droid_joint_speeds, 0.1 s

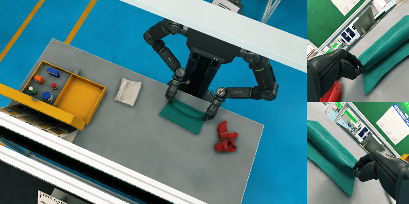R joints -11 33 -68 98 -70 -60 106, 272 -103 29, 42 1 -91, 91 4 42, 0, tips 15 37 102, 20 49 105, 5 45 103, -8 34 50, -18 34 45. L joints 7 44 -89 99 -64 -63 118, 288 149 28, 42 -6 -91, -90 12 -42, 0, tips 15 -37 102, 20 -49 105, 5 -45 104, -8 -36 49, -18 -34 45. Torso joints 916. Base. Camera 1051 -12 1894, -36 -10 -93, -40 92 6

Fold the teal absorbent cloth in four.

[-0.06, 0.02, -0.02, 0.03, -0.05, -0.04, 0.02, 0.52, -0.004, -0.035, -0.001, 0.002, 0.021, 0.000, -0.001, 0.026, -0.001, 0.000, 0.000, 0.000, 0.000, -0.003, 0.016, -0.05, 0.03, -0.01, 0.04, -0.05, -0.04, 0.01, 0.53, -0.004, 0.038, -0.005, -0.002, -0.027, -0.002, -0.002, -0.028, -0.001, 0.000, 0.001, -0.011, 0.000, 0.003, 0.016, 0.000, 0.000, 0.000, 0.00]
